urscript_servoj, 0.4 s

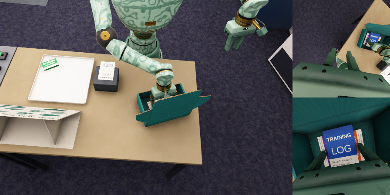R joints 61 4 -81 61 63 -79 78, 549 -4 794, 31 4 -95, 12 -99 -1, 101. L joints 116 57 -105 113 125 -101 91, 462 277 1088, 14 2 -99, 10 -99 0, 34. Torso joints 363. Base. Camera 971 -242 1745, -44 15 -88, 20 98 6
servoj([1.0571, 0.0744, -1.4140, 1.0725, 1.1081, -1.3842, 1.3645]) # right
rq_move(20) # right
servoj([2.0191, 0.9998, -1.8317, 1.9665, 2.1766, -1.7610, 1.5963]) # left
rq_move(176) # left
set_torso([0.363])
set_base([0.000, 0.000, 0.0000])

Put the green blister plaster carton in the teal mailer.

servoj([1.1783, 0.2623, -1.3784, 1.4367, 1.3347, -1.5836, 1.2682]) # right
rq_move(83) # right
servoj([2.0176, 0.9988, -1.8321, 1.9662, 2.1751, -1.7597, 1.5965]) # left
set_base([0.000, 0.000, 0.0004])
